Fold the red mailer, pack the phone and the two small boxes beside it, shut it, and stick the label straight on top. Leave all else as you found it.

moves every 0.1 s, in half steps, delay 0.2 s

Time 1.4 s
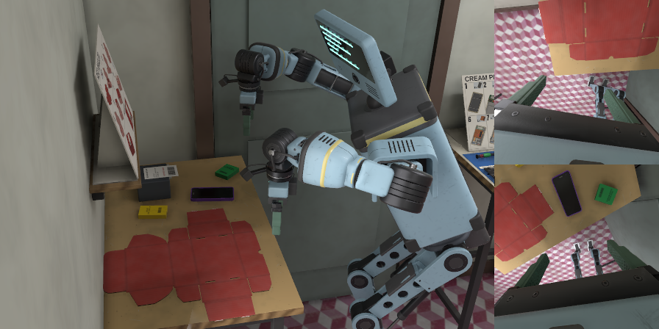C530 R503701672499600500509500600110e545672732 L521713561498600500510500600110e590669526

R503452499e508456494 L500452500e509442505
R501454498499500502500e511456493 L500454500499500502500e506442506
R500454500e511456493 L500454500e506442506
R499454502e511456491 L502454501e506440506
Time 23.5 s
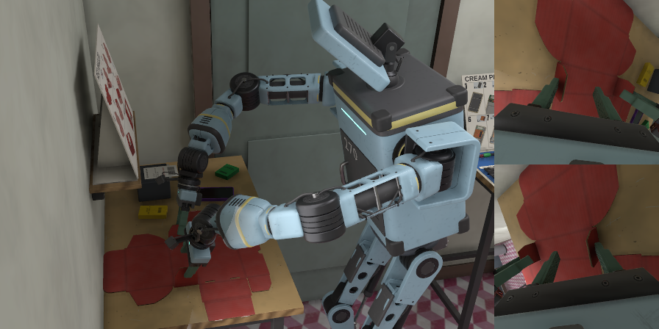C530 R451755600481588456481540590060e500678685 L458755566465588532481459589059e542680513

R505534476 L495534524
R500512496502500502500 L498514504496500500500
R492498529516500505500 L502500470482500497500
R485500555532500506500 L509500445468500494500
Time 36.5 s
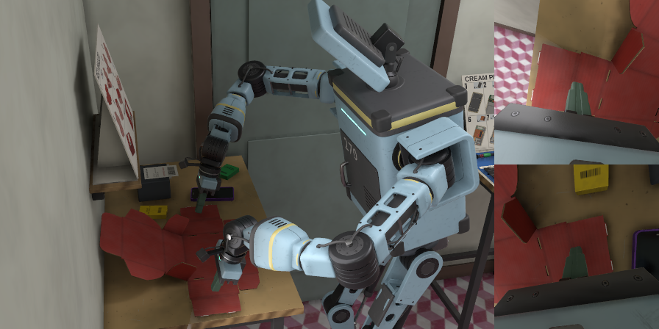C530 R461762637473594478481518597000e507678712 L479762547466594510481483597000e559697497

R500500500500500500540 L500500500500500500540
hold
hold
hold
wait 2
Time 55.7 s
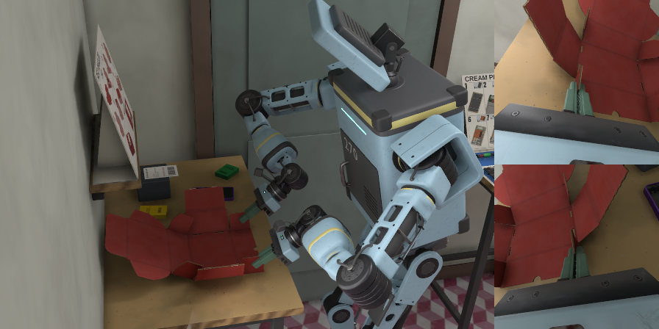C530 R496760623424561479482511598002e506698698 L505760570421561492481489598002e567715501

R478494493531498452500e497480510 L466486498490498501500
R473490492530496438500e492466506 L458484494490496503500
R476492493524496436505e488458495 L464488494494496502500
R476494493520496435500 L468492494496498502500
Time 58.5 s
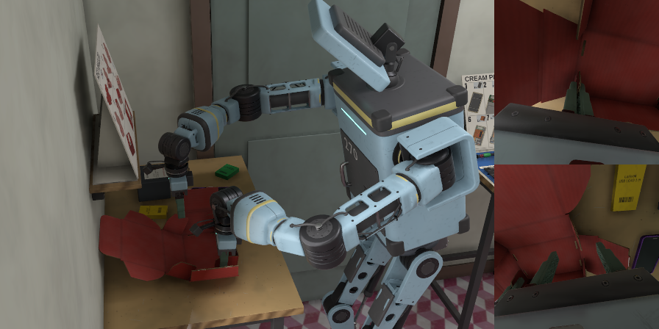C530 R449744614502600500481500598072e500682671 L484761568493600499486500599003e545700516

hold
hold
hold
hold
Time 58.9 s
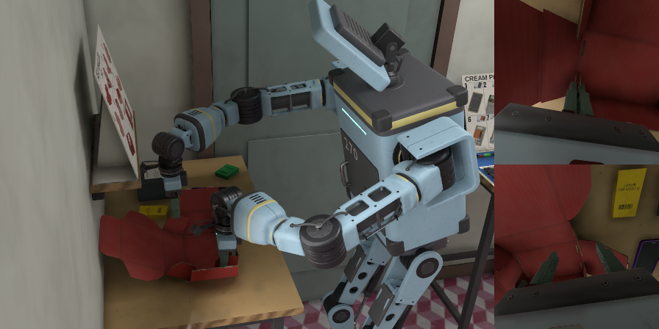C530 R447744614502600500481501598072e501682667 L484761568493600499486500599002e545699516

L502518498501500484500
L498514496504500472500
L498510498505500476500
L500506500501500488500
L500502500
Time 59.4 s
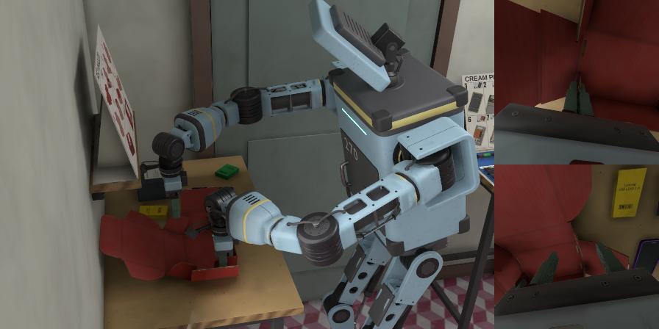C530 R447744614502600500481500598072e500682668 L484762568503600501486499599002e543700520

hold
hold
hold
hold
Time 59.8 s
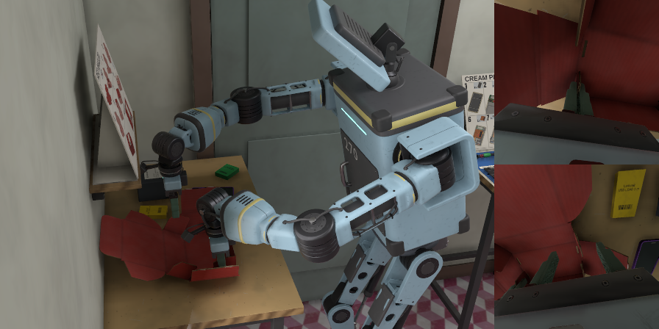C530 R447744614502600500481500598072e500682668 L484762568508600502486499599002e542699522

R494522502490496499468
R488542503480492497462
R486552505478490497500
R490546499484492499500
R496544494492496498500
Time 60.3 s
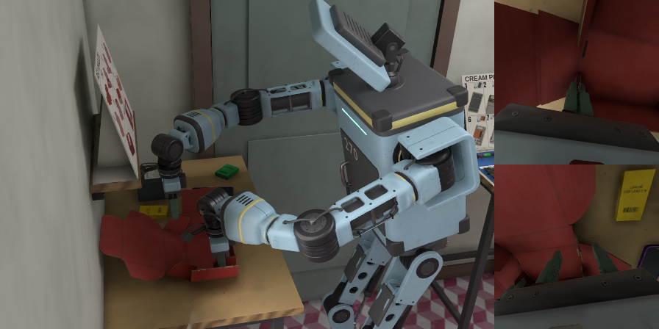C530 R445748614503600493478507597050e501685669 L484762568508600502486499599002e542700522

R502538492
R502524494
hold
hold
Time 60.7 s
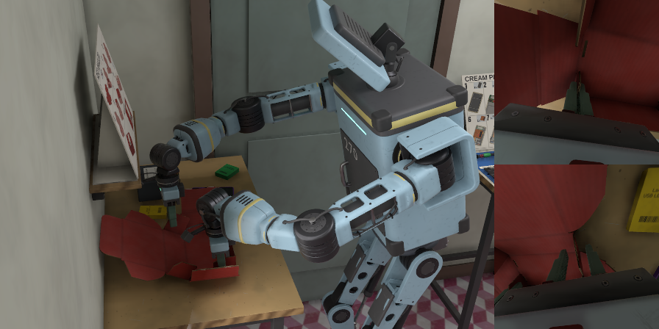C530 R444757613505599486474515595034e502691668 L483762568508600502486499599002e542700522

R500500502500500500466
hold
R500502500
hold
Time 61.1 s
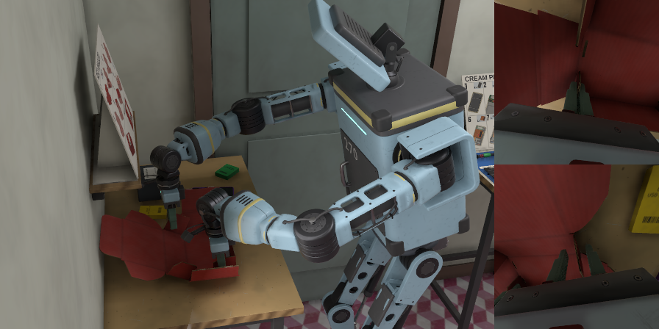C530 R444758613505599486474515595031e502691667 L483762568508600502486499599002e542699522

hold
hold
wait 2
R504500500499500514507
R510498499500502526500e492492575
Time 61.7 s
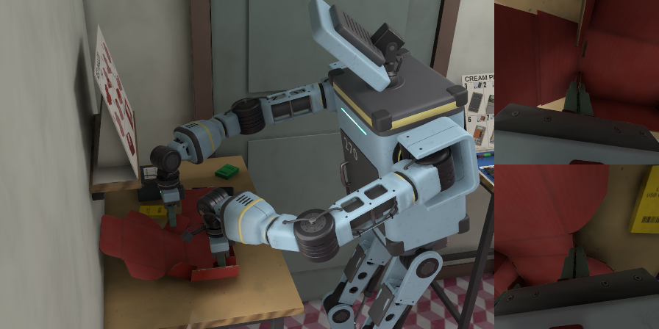C530 R444758613505599486475515596002e502691667 L484762568508600502486499599002e542700522

R514498503500502530500
R516498503500504536500
R518498503501506544500
R522500505499506548500
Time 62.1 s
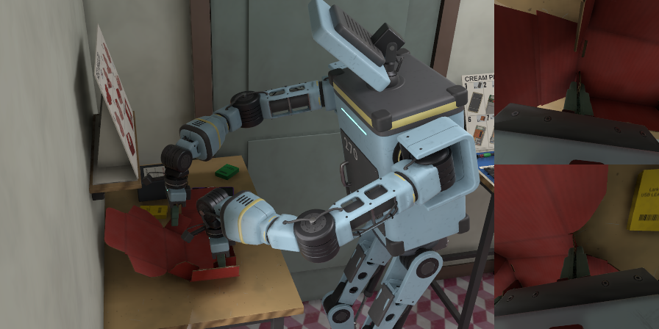C530 R446757613489598485474511596003e501690679 L484762568508600502486499599002e542700522

R524504505497506548500
R524506505497506548500
R524508503497508548500
R522512503497508546500e508532506
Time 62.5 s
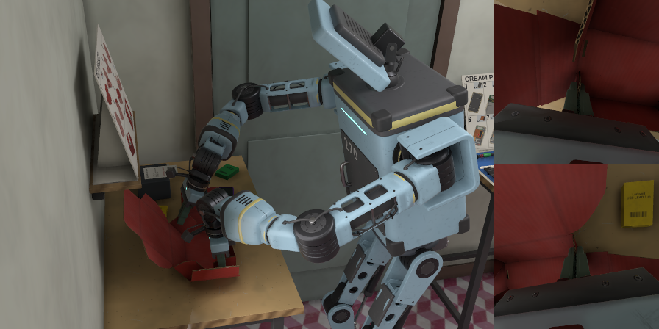C530 R450756614455588485476504597003e502689692 L484762568508600502486499599002e542700522

R522512501497508546500e510538497
R520516501495506546500e512546493
R518516501495504544500e515550491
R512514499496500530500e512536493
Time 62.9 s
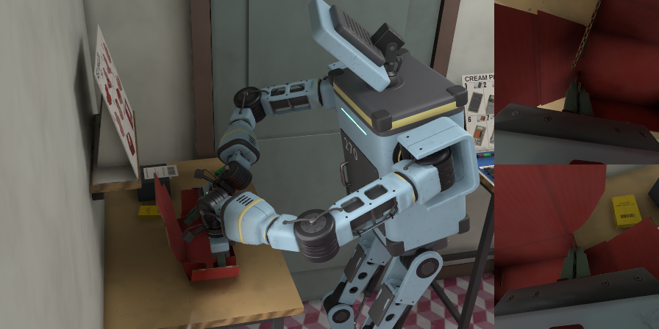C530 R455756614425565486482500598003e504695695 L484762568508600502486499599002e542700522

hold
hold
R502510500 L500502500500500500522
hold
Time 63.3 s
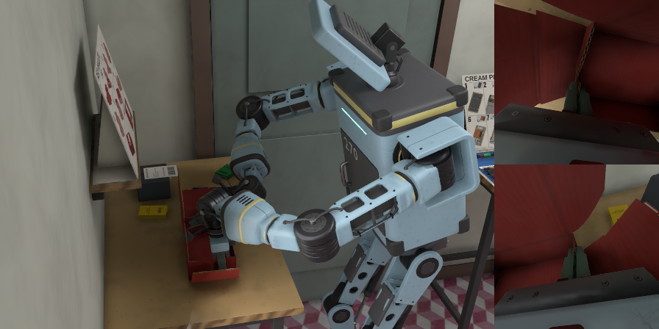C530 R457757614413547486484500599003e506702694 L484762568508600502486499599002e542700522

R502510500
hold
L498498500
L496476498
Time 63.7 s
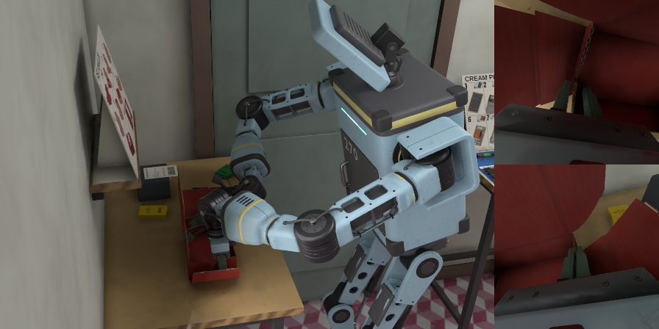C530 R457757614413547485484501599003e506702694 L484762568508600502486499599024e542700522

L494448496
L493428486500500504497
L492424472501498510500
L489430453503496516500e519464445
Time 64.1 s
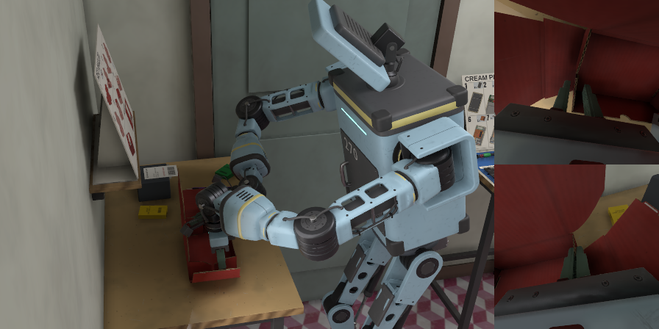C530 R457757614413547485484501599003e506702694 L483757567508600502486499599024e541698521

L488438437503496522500
L490444428502496526500
L492448430502496526500
L493462450503496518500
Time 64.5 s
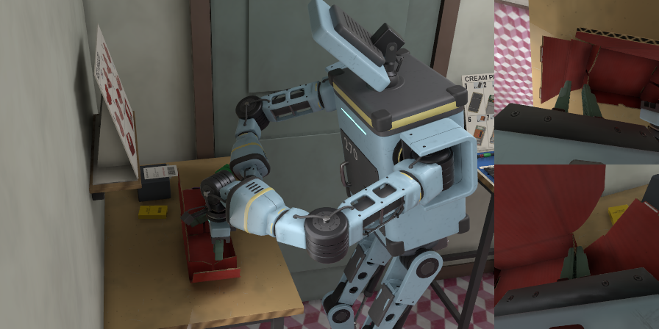C530 R457757614413547485484501599003e506702694 L481742558496600503484496599021e545690510

L494480474501498510500
L497492490
hold
hold
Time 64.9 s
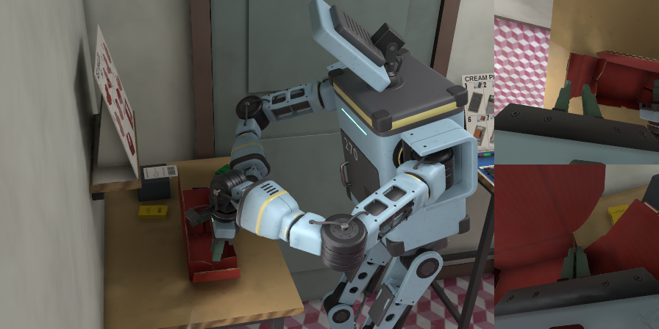C530 R457757614413547485483501599003e506702694 L480734547482598503482493598021e552688500

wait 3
L498502500
hold
hold
L510520461513500489500
L518540427523500481500
L516562429523500481500
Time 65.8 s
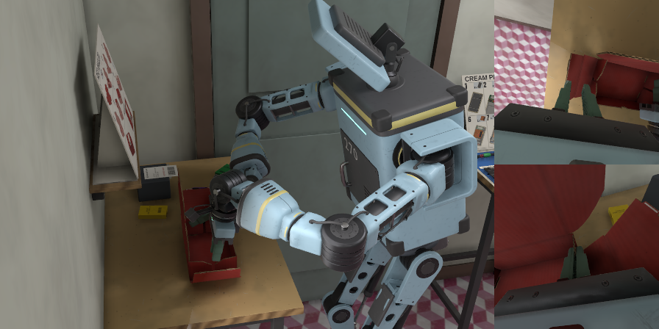C530 R457757614413547485483501599003e506702694 L480733547482598503482493598021e552688500

L508576463519502485500
R502510502500502504500 L502590494511502489500e503534510
L497588514
R500510502 L494568532
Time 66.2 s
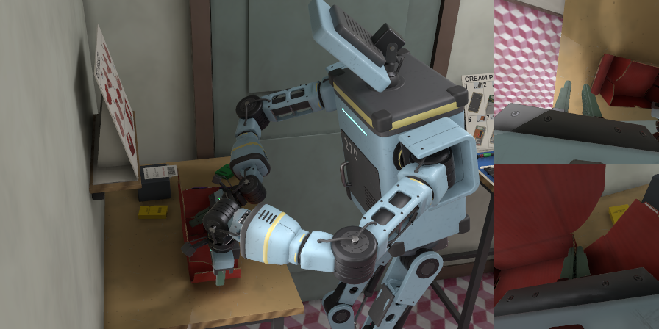C530 R457757614413547485483500599003e506702694 L483743535493598517482482597021e558694497

L493542545
L489504555
L488478561
L486464565500500502500
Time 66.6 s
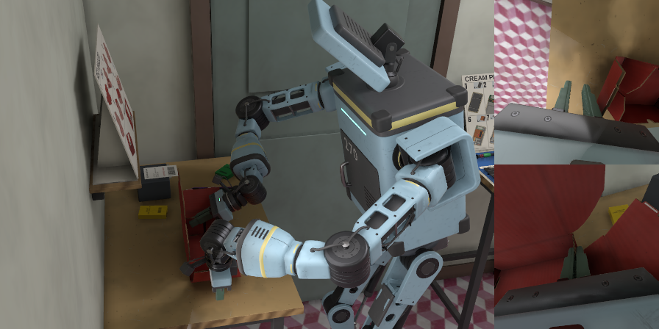C530 R457757614413547485483501599003e506702694 L482760541497598521482479596021e556700501

L488464563504500502503
L491458553514500503500
L492452543524500505504
L491460543524500505500e498494500
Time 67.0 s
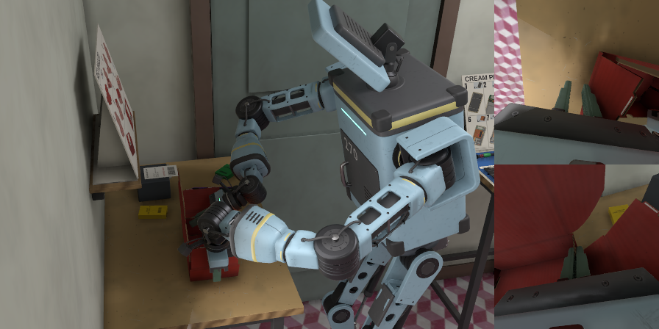C530 R457757614413547485484501599003e506702694 L480754554496598522482478596024e550699507

L491478549518500503504
L489508545512500501500
L490534537508500504505
L489536521491496513500
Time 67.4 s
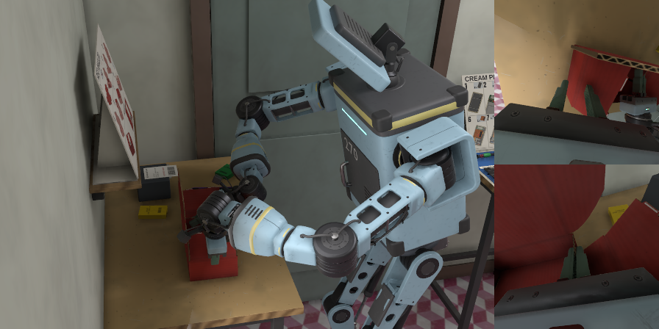C530 R457757614413547485484501599003e506702694 L478746563493593536483463591032e550698508

L489526511473492524504
L488518503462490530500
L488518499458490531503
L488518497458492531500
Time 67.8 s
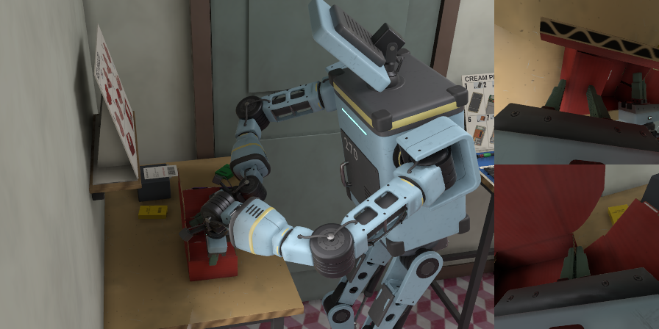C530 R457757614413547486484501599003e506702694 L476751568486593533483465592041e549701510

L488520493458496531500
L485522491456498531500
L487524491456500531503e484502527
L489528489461502526500
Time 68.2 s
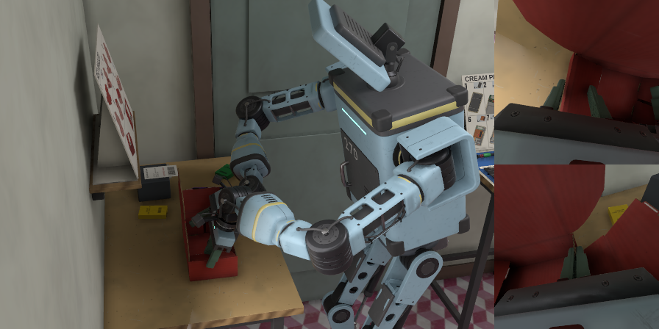C530 R457757614413547486484501599003e506702694 L473755568461592499482494598044e547700512

L491528486467504522493
L495522488475502512500
L499516490482500503460
L500508494490500499460
